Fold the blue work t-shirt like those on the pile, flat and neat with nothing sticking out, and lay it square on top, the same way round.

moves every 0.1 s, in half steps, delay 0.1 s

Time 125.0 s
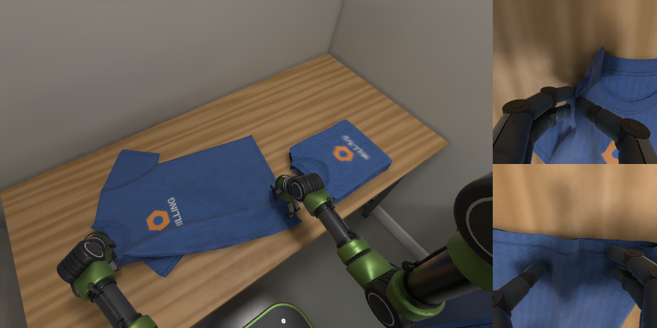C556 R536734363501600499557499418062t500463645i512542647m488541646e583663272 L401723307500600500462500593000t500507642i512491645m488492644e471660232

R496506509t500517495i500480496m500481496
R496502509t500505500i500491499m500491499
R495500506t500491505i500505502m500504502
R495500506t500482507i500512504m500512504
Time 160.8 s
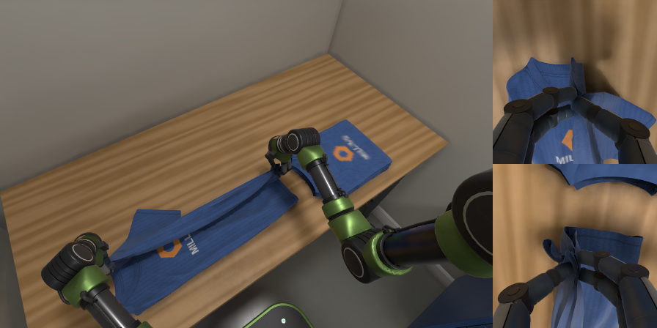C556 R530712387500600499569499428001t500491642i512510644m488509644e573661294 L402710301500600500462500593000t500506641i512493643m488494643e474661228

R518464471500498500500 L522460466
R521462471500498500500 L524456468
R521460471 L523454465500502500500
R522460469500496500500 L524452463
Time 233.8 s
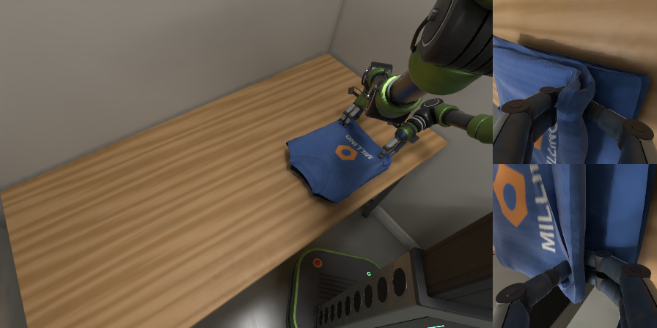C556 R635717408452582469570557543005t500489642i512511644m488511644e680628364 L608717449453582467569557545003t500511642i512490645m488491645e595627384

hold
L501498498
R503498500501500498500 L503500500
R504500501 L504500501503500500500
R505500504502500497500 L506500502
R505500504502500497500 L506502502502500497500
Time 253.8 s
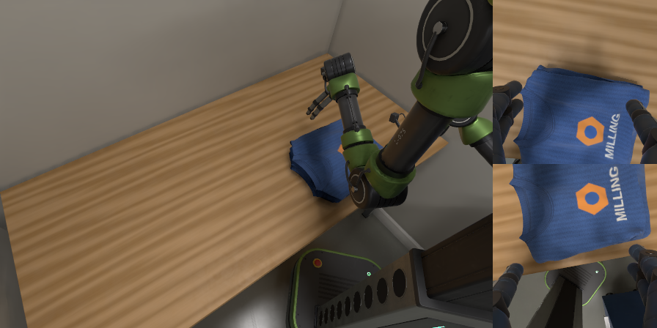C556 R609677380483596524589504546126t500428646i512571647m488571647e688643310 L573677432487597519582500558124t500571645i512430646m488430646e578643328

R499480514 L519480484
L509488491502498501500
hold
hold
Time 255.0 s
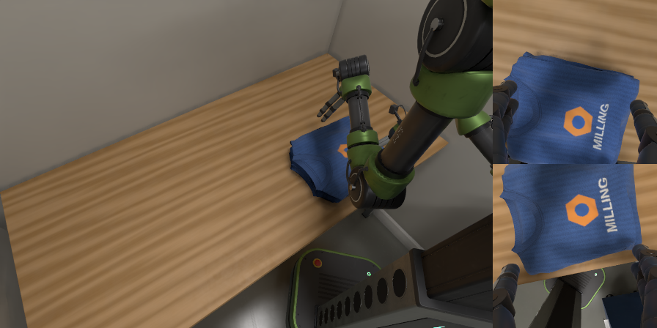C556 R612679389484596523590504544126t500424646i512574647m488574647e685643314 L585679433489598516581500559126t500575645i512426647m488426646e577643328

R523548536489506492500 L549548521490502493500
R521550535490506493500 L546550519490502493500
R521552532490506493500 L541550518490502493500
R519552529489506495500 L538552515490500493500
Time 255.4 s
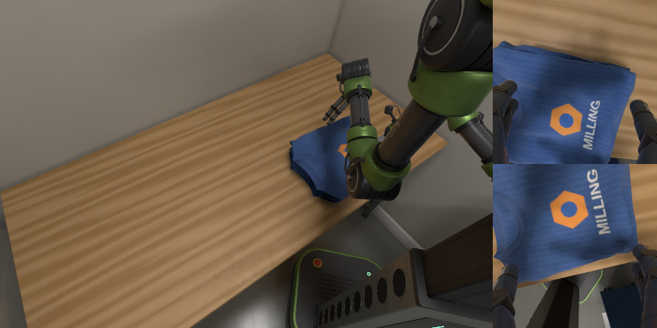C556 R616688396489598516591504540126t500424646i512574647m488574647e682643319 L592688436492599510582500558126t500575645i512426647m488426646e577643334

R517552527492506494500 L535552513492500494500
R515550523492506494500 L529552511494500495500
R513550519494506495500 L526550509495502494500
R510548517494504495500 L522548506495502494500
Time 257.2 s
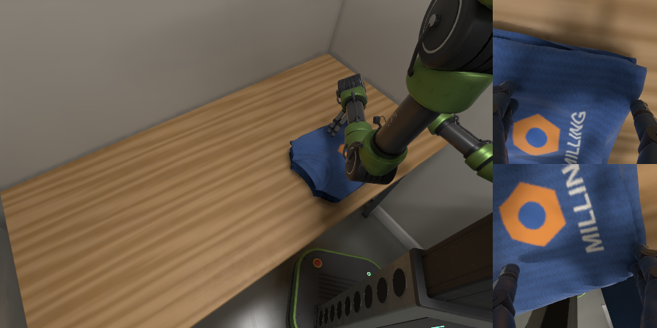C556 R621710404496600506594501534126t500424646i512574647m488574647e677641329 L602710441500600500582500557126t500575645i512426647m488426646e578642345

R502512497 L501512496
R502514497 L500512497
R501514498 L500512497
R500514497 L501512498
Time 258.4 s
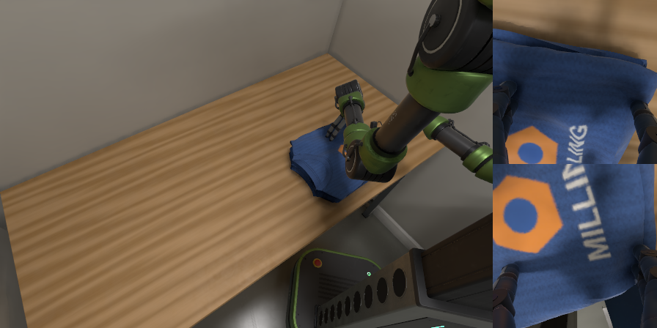C556 R621716404497600506594501534126t500424646i512574647m488575646e676641331 L603716441500600500583500556126t500575645i512426646m488426646e578642347

R501508498 L500508497
R501508498i500499500m500498501
R501508498 L501506498t500499501
R501498498m500497501 L501498498
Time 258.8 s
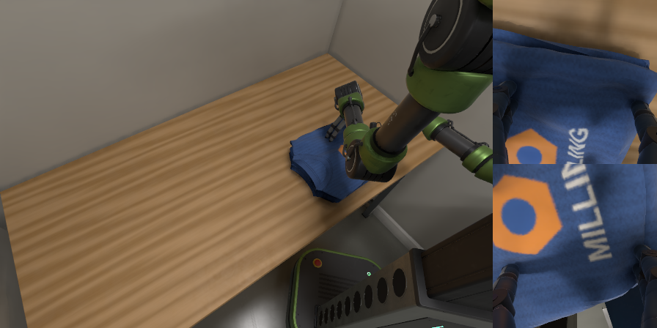C556 R621717404497600506594501534126t500424646i512575646m488576646e676641331 L603717441500600500583500556126t500576645i512425646m488426646e578642347

Rt500501499 Lt500498501
Rm500496501 Li500501501m500501501
Lt500498501i500502501
Ri500498501
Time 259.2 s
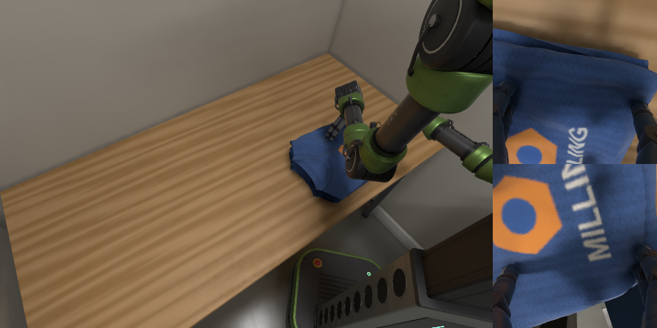C556 R621717404497600506594501534126t500425645i512575646m488575646e676641331 L603717441500600500583500556126t500576645i512425646m488425647e578642347

hold
R500500497t500500501i500498501m500497502 Lm500502500
hold
Lt500498500
hold
Rm500496501
Li500502500
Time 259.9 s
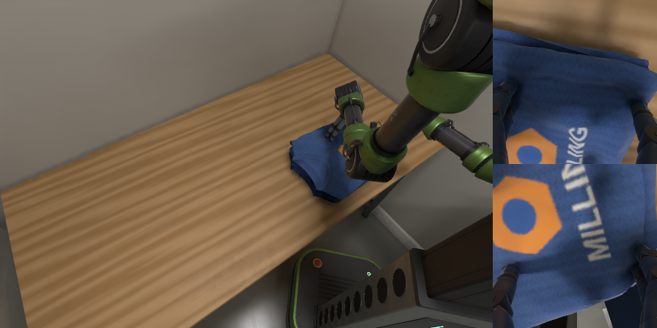C556 R621717404497600506594501534126t500425646i512574646m488575647e676641331 L603717441500600500583500556126t500575645i512426647m488427647e578642347

R500502497i500498501
L500502497m500500501
R500504497 L500504497
Lt500499501i500502501
L501504498
R501504498 Lm500500499
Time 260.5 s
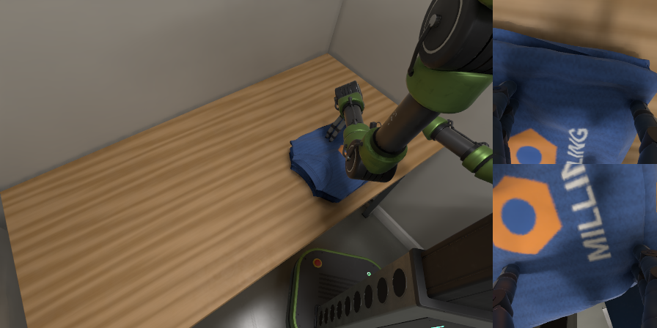C556 R621717404497600506594501534126t500425646i512574647m488574646e676641331 L603717441500600500583500556126t500575645i512426646m488426647e578642347

Rm500496502 L501504498
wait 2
Ri500497501 L500504497i500503502
R500504497
Rt500500499 Lm500501501
hold
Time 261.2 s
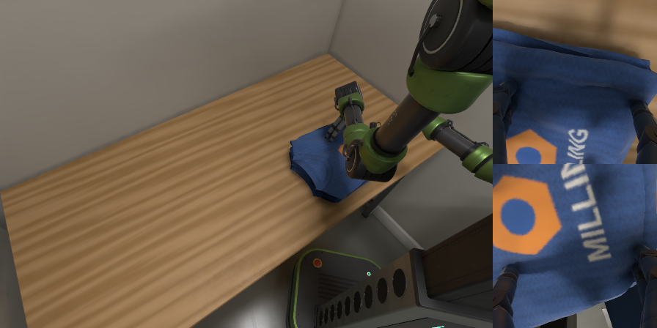C556 R621717404497600507594500533126t500425646i512574647m488574647e676641331 L603718441500600500583500556126t500575646i512426647m488425646e578642347

hold
hold
R501496498 L500498497
R501488498t500500501 L500492497i500503501
R501480498 L500486497
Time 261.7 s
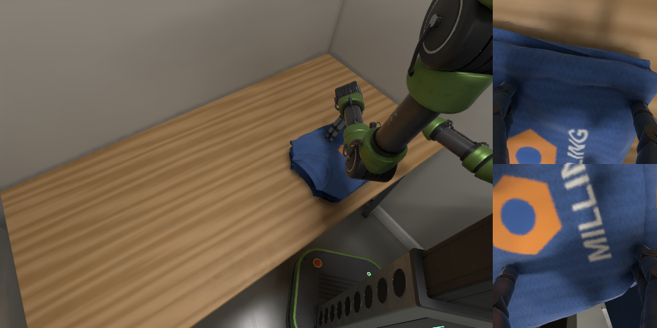C556 R621717404497600507594500534126t500425645i512574647m488574647e676641331 L603717441500600500583500556126t500575646i512426647m488426647e578642347

R501474498m500496501 L501480498m500501500
R501472498 L501474498
R500470500i500501499 L501468498
R498472499i500502499m500502499 L500466497t500501500i500499500m500499500
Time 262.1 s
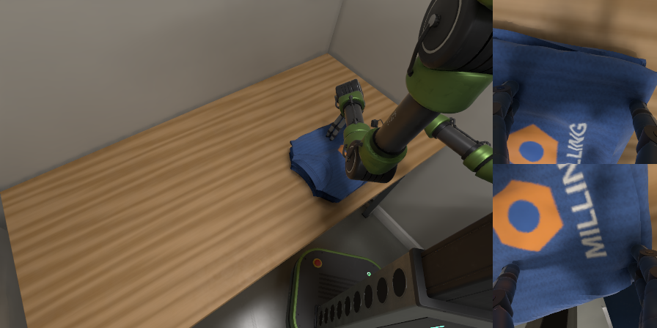C556 R621714404497600506594501534126t500425646i512572647m488570648e677641330 L603715441500600500583500556126t500574646i512428648m488427647e578642346

R499474502m500504499 L500464497i500498499
R499480502 L498462499
R496484505499498502500 L497460500
R493488512499496502500 L493458502
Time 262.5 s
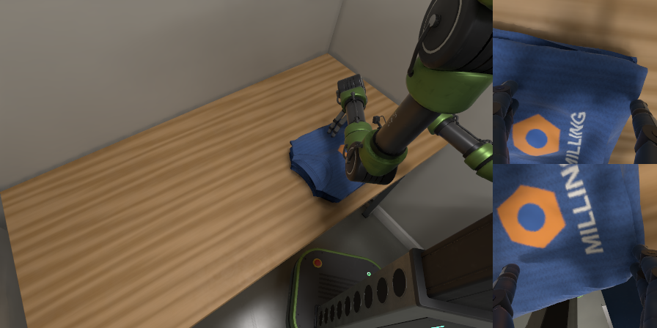C556 R621709404496600506594501534126t500425646i512573647m488573647e677641330 L602709441500600500583500556126t500575646i512427647m488426647e578642345

R486492522497494500500 L486456505
R483494530496492499500 L475454511502500501500
R481494533496492499500 L464454516
R482496531497492500500 L456456520
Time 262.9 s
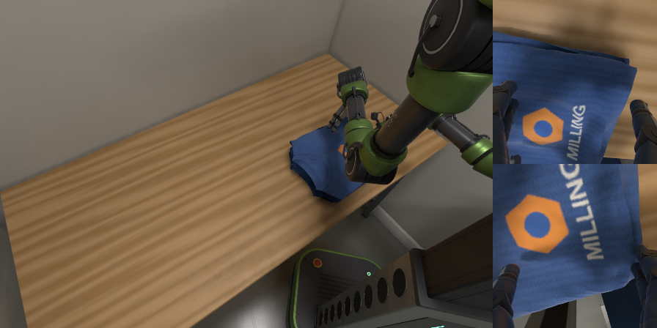C556 R619708408496600505593502536126t500425646i512574647m488574647e675640334 L600702442500600500583500556126t500575646i512426647m488426647e578642345

R486498527498494499500 L450456521502500501500
R489504519 L446456523
R491508516498496499500 L445456524503498502500
R493510512 L445458524
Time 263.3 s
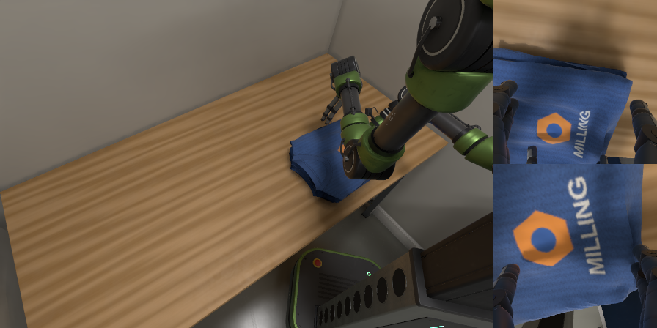C556 R616708413496600503592502540126t500425646i512574647m488574647e671638341 L592695445499600501583500556126t500575646i512426647m488426647e577642348

R495512511 L448462524
R497512508500498500500 L452466522502500501500
R496512505 L458470517
L472480512
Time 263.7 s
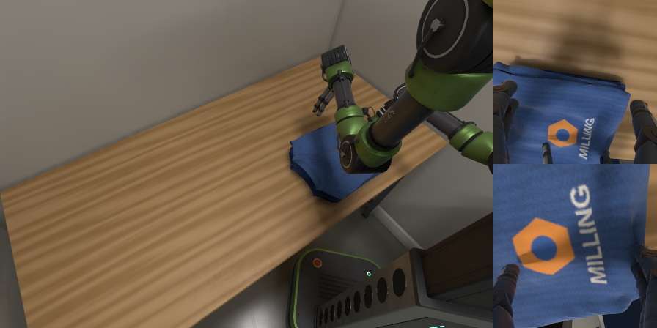C556 R615710415497600502591502541126t500425646i512574647m488574647e670636345 L583689450499600502582500557126t500575646i512426647m488426647e576641352

hold
hold
hold
hold
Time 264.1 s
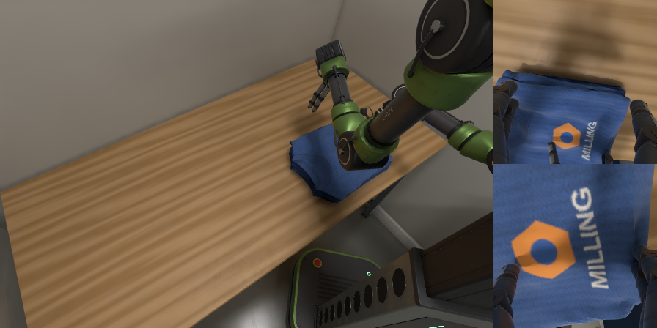C556 R614711415497600502591502541126t500425646i512574647m488574647e669636346 L579686452499600503582500557126t500575646i512426647m488426647e575641354

hold
R501502498
R501506498501500498500
R501510498
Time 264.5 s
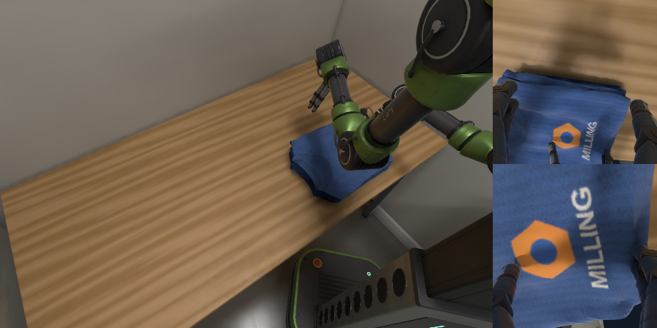C556 R614711415497600502591502541126t500425646i512574647m488574647e669636346 L579686452499600503582500557126t500575646i512426647m488426647e575641354

R501512498504500498500
R501514498
R501514498
R502514497500500500500
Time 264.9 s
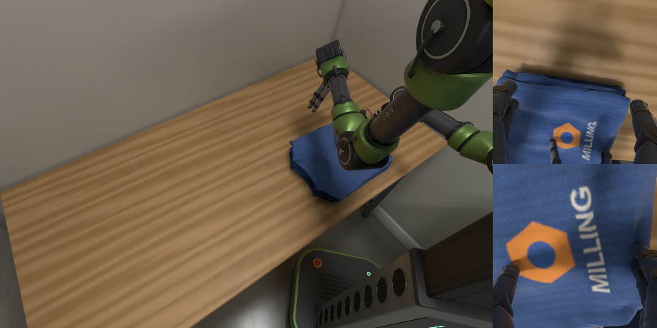C556 R614714416498600503591501541126t500425646i512574647m488574647e669636346 L579686452499600503582500557126t500575646i512426647m488426647e575641354

R501512498
R501512498
R501510498
R502510497
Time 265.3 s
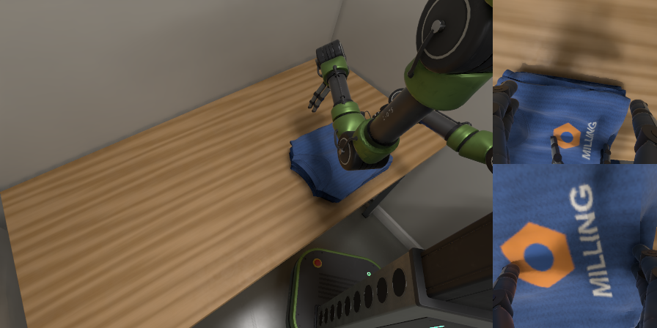C556 R614716416498600503591501541126t500425646i512574647m488574647e668635347 L579686451499600503582500557126t500575646i512426647m488426647e575641354

hold
R501506498
R500506497
R500506497
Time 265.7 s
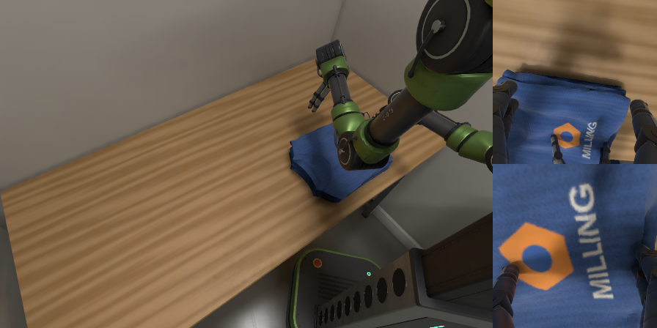C556 R614717416498600503591501541126t500425646i512574646m488574647e668635347 L579686451499600503582500557126t500575646i512426647m488426647e575641354

R502506497m500499500
R502508497m500499500
R502508497
R501498498m500498500
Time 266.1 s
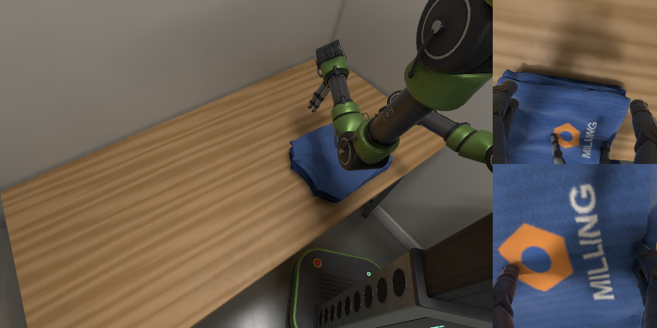C556 R614718416498600503591500541126t500425646i512574646m488575646e668635347 L579686451499600503582500557126t500575646i512426647m488426647e575641354

hold
Rm500498501
Rm500498501
Rt500501500
hold
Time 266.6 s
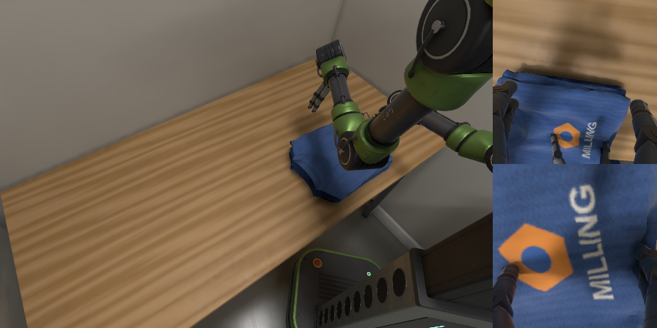C556 R614717416498600503591500541126t500425645i512574646m488575646e668635347 L579686452499600503582500557126t500575646i512426647m488426647e575641354

hold
Rm500497502
R502504497
hold
R502506497
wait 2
R501506498
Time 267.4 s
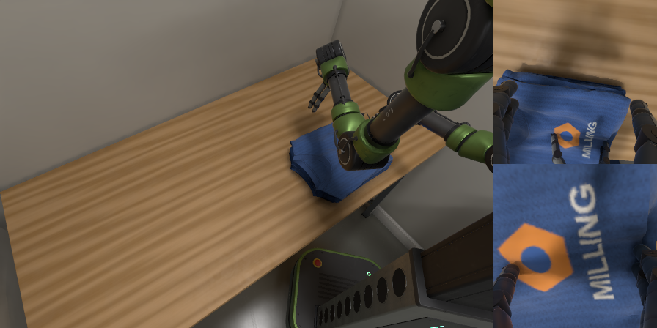C556 R614718416498600503591500541126t500425645i512574646m488575647e668635347 L579686451499600503582500557126t500575646i512426647m488426647e575641354

hold
Rm500496501
R502506497
Ri500499501
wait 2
R502506497t500501501
hold
Rm500495502
hold
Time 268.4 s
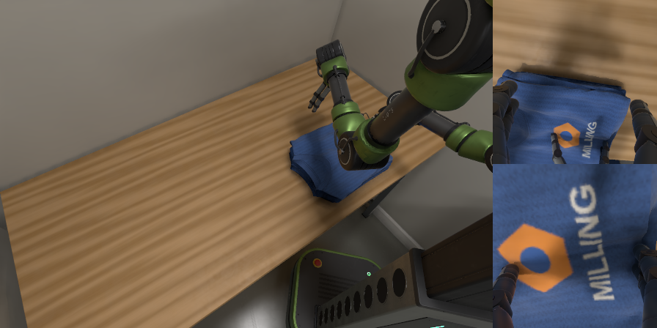C556 R614718416498600503591500541126t500424645i512574647m488575646e668635348 L580686451499600503582500557126t500575646i512426647m488426647e575641354

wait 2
Rt500502501m500495503
Ri500499500
hold
R502508497t500502500
Rm500494502
hold
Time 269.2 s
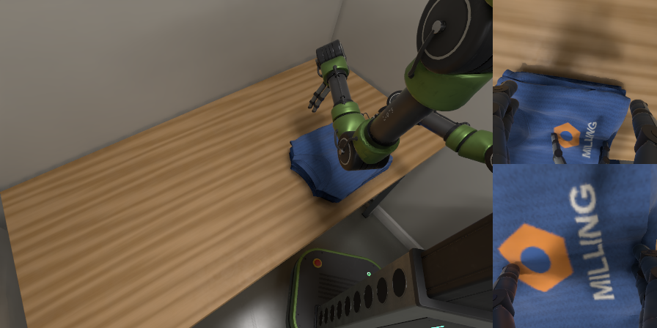C556 R614718416499600503591500541126t500425646i512574647m488575647e668635348 L579686451499600503582500557126t500575646i512426647m488426647e575641354

R502504497
R502498497m500494502
R502492497
R502484497
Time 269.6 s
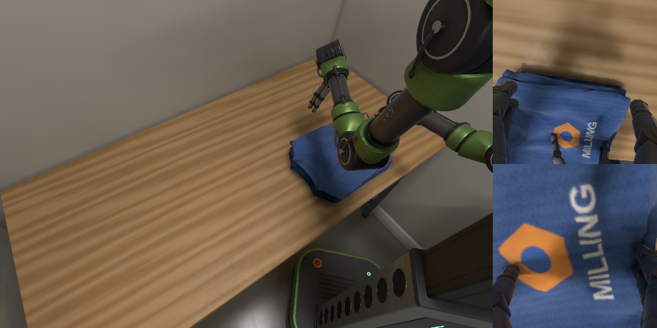C556 R614718416499600503591500541126t500425645i512574647m488574647e668635347 L580686451499600503582500557126t500575646i512426647m488426647e575641354

R502478497t500501501
R502470497i500501500m500496501
R501466498499500502500t500499500m500498500
R501462498m500502499
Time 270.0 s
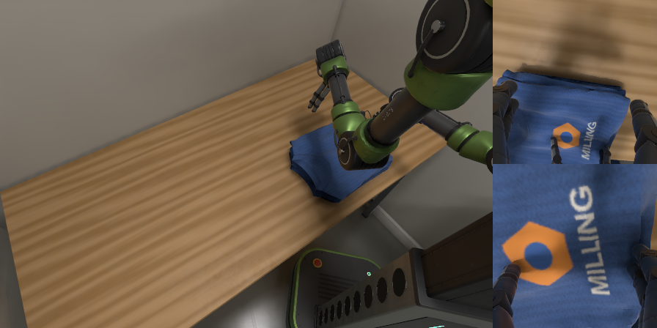C556 R614714416498600503591501541126t500426646i512574647m488569648e669635346 L579686452499600503582500557126t500575646i512426647m488426647e575641354

R501462498m500505498
R501460498i500499500
R502458494502500501500
R505458486503500502500
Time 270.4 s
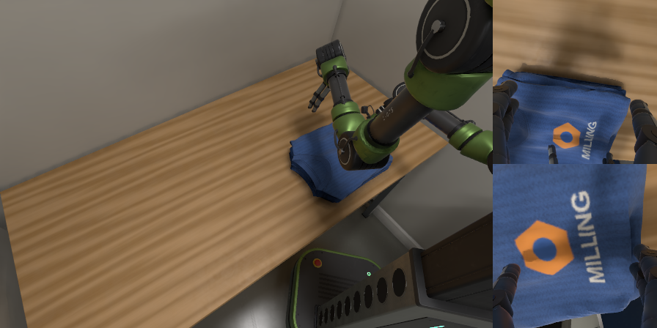C556 R614708416497600503591501541126t500425646i512574647m488573647e669636345 L579686451499600503582500557126t500575646i512426647m488426647e575641354

R509458477505500504500
R514458468506500505500
R515460462506500505500
R515462459508500506500
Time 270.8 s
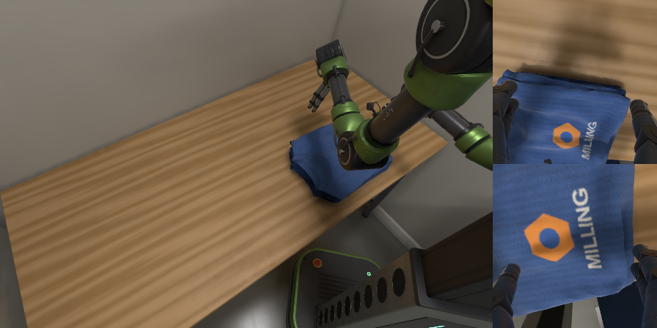C556 R616701412495600506591502541126t500425646i512574647m488573646e672638340 L579686452499600503582500557126t500575646i512426647m488426647e575641354

R514464461508500506500
R513468462508500506500
R511476471
R507488483503500502500
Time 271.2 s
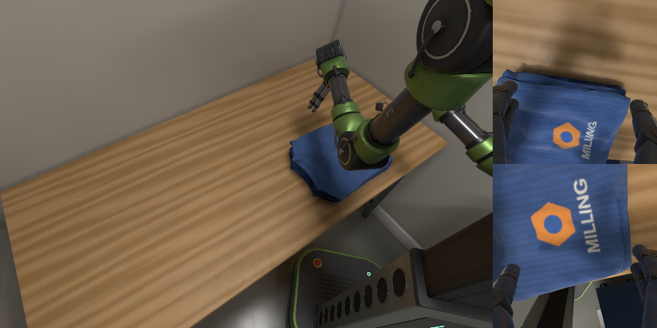C556 R618695406492599510591503542126t500425646i512574647m488573646e676641331 L580686451499600503582500557126t500575646i512426647m488426647e575641354

hold
hold
R501500496
R501504488497496498500
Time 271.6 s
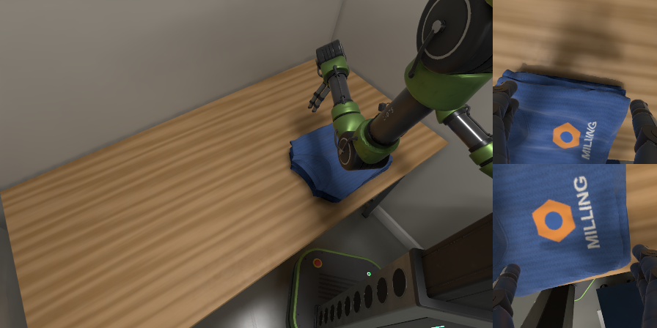C556 R618694405491599511591503542126t500425646i512574647m488573646e678641328 L580686451499600503582500557126t500575646i512426647m488426647e575641354

R502510480495494496500
R504518474493492493500
R506526468491490491500
R506530468491490491500
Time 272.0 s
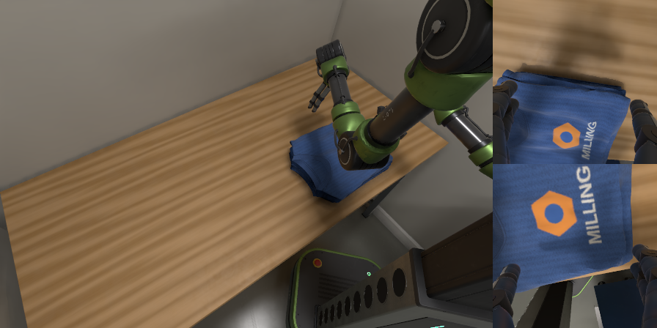C556 R619696402494599508590502544126t500425646i512574647m488573646e677641328 L580686451499600503582500557126t500575646i512426647m488426647e575641354

R507532470490490493500
R506534472492492494500
R505534476494492495500
R504534481495494496500
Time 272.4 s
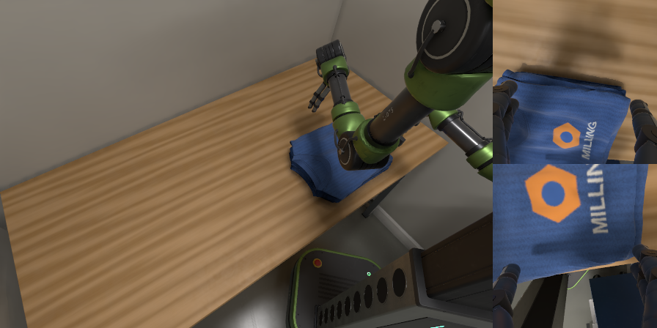C556 R620702397498600503587501549126t500425646i512574647m488573646e677641328 L580686451499600503582500557126t500575646i512426647m488426647e575641354

R505532484495494496500
R504530488
R501524491
R502516494498498499500
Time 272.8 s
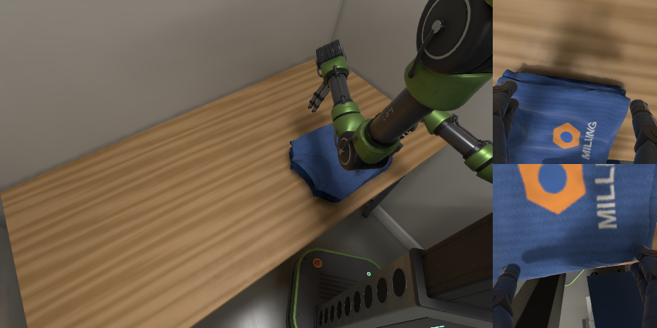C556 R620707395500600500585500552126t500425646i512574647m488573646e677641328 L580686451499600503582500557126t500575646i512426647m488426647e575641354

hold
hold
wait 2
R501502498
R501506498
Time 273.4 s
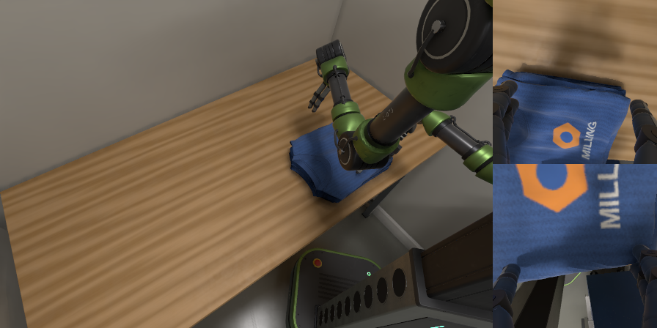C556 R620709395500600500585500553126t500425646i512574647m488573646e676641329 L580686451499600503582500557126t500575646i512426647m488426647e575641354

R501510498
R501512498502502501500
R501514498
R502514497
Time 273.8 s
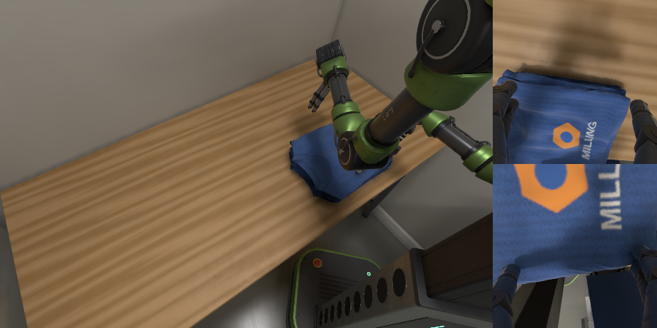C556 R620710395500600500585500552126t500425646i512574647m488573646e676641329 L580686451499600503582500557126t500575646i512426647m488426647e575641354

R502514497
R501514498
R501514498
R500514497
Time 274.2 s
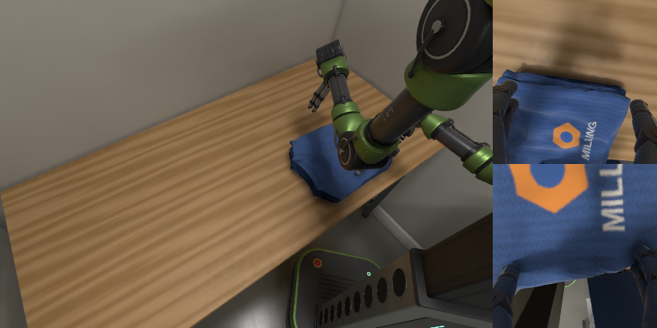C556 R620713395500600500586500552126t500425646i512574647m488573646e676641329 L580686451499600503582500557126t500575646i512426647m488426647e575641354

R500514497
R500512497
R501512498
R501510498
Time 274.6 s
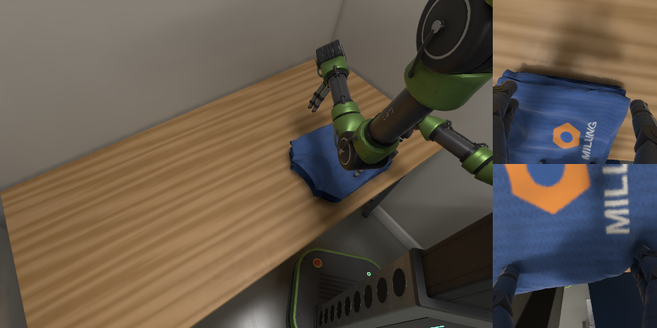C556 R620715395500600500585500552126t500425646i512574647m488573646e676641330 L580686451499600503582500557126t500575646i512426647m488426647e575641354

R501508498
R501506498
R501506498
R501506498m500501500
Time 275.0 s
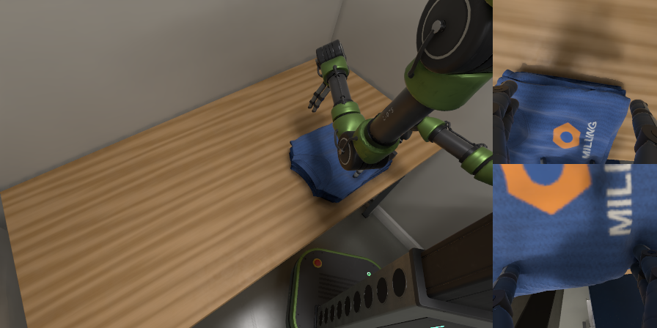C556 R620717395500600500586500552126t500425646i512574646m488574646e676641330 L580686451499600503582500557126t500575646i512426647m488426647e575641354

R501508498
R502508497
R502508497
R501500498
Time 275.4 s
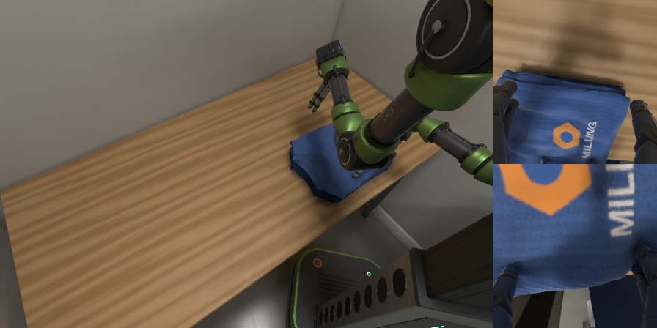C556 R620718395500600500586500552126t500425645i512574646m488574646e676641330 L580686451499600503582500557126t500575646i512426647m488426647e575641354

R501498498m500500501
Ri500499501
hold
Rm500499500
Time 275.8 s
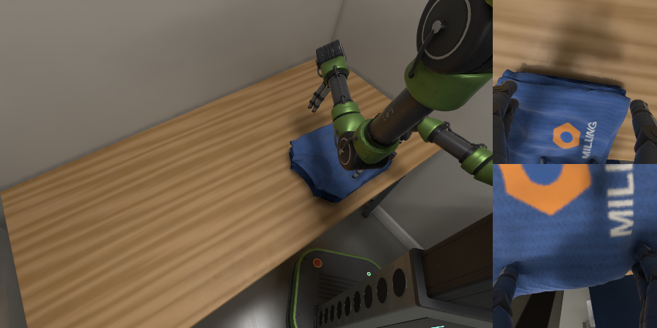C556 R620717395500600500586500552126t500425645i512574646m488575647e676641330 L580686451499600503582500557126t500575646i512426647m488426647e575641354

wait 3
Ri500499500
R502504497
R502506497m500500499
hold
R502506497
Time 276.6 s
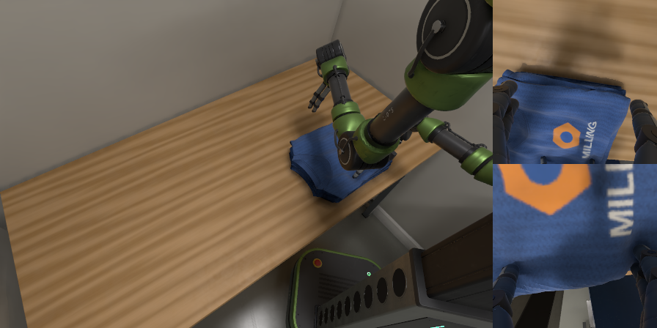C556 R620718395500600500586500552126t500425645i512574646m488574647e676641330 L580686451499600503582500557126t500575646i512426647m488426647e575641354

R501506498
hold
R501506498t500501500
R502506497
R502508497m500500501
hold
Ri500498501
hold
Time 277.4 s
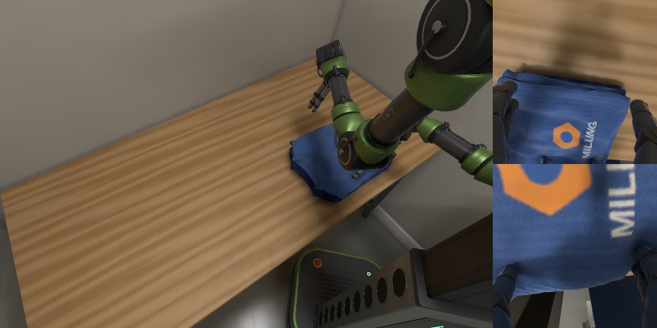C556 R620718395500600501586500552126t500424645i512575646m488575646e676641330 L580686451499600503582500557126t500575646i512426647m488426647e575641354

Rm500499500
Rt500502501
hold
Ri500497501
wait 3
R502500497 L501494496
R502494497t500502502i500497502 L500488490502500501500
R502486497 L498482486503500502500
R501480498t500502501 L499480482
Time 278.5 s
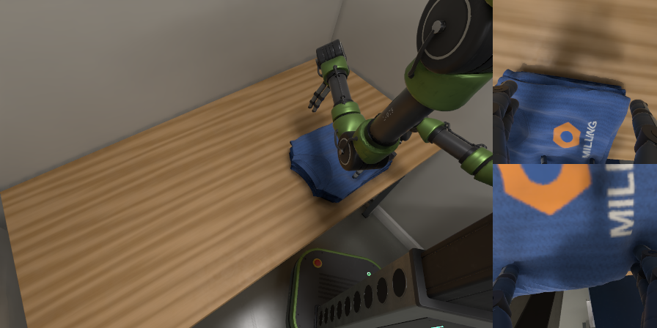C556 R620718395500600501586500552126t500425645i512574646m488574647e676641330 L579686451498600503582500557126t500575646i512426647m488426647e575641354

R501474496 L499478482505498504500
R500468497 L500476480
R500464497t500499499i500501499 L498476479505498504500
R501460498i500502499 L499476477505500504500
